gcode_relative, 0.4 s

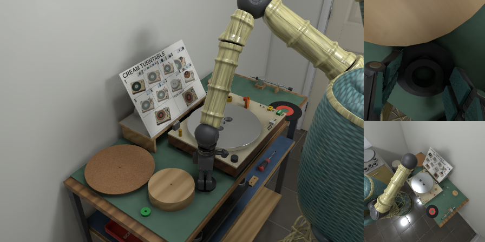R 507 127 42, 0 -1 -100, 51 -86 1, 68. Base. Camera -1 925 1042, 49 -63 -60, -80 -61 -1

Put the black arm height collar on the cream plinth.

G91 G1 X-0.3 Y-0.3 Z-2.4
